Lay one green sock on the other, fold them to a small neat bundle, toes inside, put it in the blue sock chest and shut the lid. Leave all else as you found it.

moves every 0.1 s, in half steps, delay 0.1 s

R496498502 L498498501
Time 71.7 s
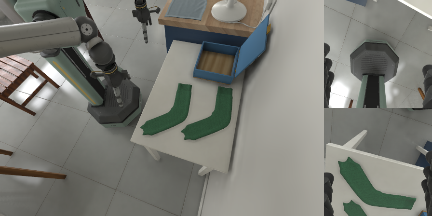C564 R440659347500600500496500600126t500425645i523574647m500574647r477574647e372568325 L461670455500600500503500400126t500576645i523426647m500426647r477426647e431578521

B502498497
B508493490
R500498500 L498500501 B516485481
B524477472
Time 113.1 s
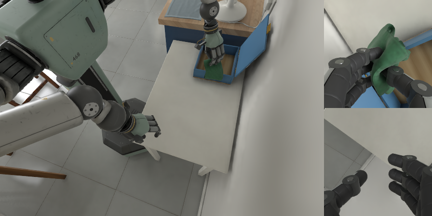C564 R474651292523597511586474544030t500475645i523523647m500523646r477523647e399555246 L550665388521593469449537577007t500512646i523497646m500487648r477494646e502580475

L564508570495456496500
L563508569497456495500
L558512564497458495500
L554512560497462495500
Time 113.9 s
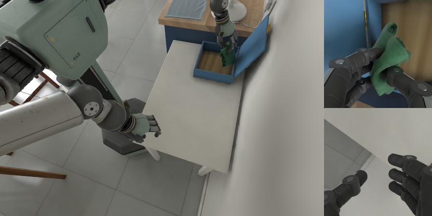C564 R475651292523597511586474544030t500475645i523523647m500523646r477523647e399555246 L573669413539590480419543539007t500512646i523498646m500487648r477494646e498585482

hold
hold
hold
hold
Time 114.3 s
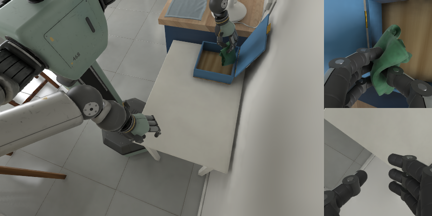C564 R474651292523597511586474544030t500475645i523523647m500523646r477523647e399555246 L573669412540590481419544539007t500512646i523498646m500487648r477494646e498585482

L495496498
L494496497
L496496497
hold
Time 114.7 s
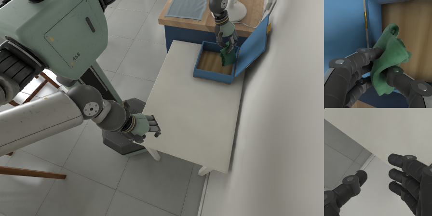C564 R474651292523597511586474544030t500475645i523523647m500523646r477523647e399555246 L573669412540590481419544540007t500512646i523498646m500487648r477494646e498585482

hold
hold
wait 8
L501528497499500498500
L503558496498500496500e509514491
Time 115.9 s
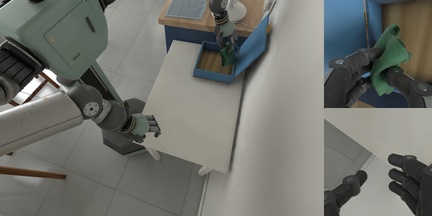C564 R474651292523597511586474544030t500475645i523523647m500523646r477523647e399555246 L573669412540590480419544540007t500512646i523498646m500487648r477494646e498585482

L498568501497500495500e506518495
L491564505496500493500e499522503
L478556509495500491500e489530517
L467548515496498493500
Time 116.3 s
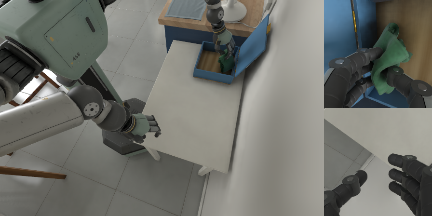C564 R475652292523597511586474544030t500475645i523523647m500523646r477523647e399555246 L573683412542588479421547539007t500512646i523498646m500487648r477494646e498589481

L460540519
L457538518501500502500
L461536516506502511500
L467534515509500518500
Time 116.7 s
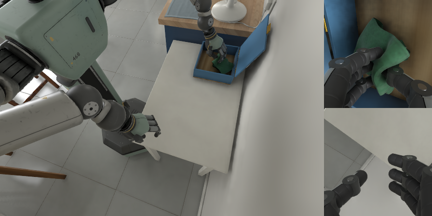C564 R474651292523597511586474544030t500475645i523523647m500523646r477523647e399555246 L566693415544587478422550538007t500511646i523498646m500487648r477494646e494593486

L476536510510500524500
L485532506510500524500
L492518502508500516500
hold
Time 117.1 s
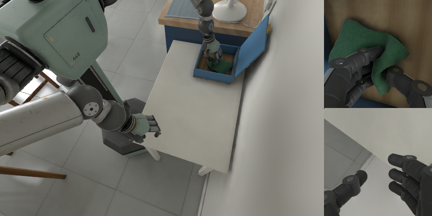C564 R475651292523597511586474544030t500475645i523523647m500523646r477523647e399555246 L561701418531594484416534541007t500512646i523497646m500487647r477494646e499594481

hold
hold
hold
hold
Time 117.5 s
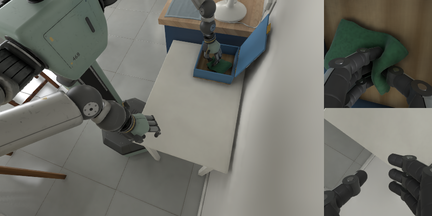C564 R474651292523597511586474544030t500475645i523523647m500523646r477523647e399555246 L561701418528595486415532542007t500512646i523497646m500487647r477494646e500594479

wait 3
L498500501t500495497i500497500m500503498r500498500
Lt500508499i500485501m500493499r500487501
L500498500t500517499i500482500m500486499r500483500
L500496500t500519499i500478500m500485499r500481500
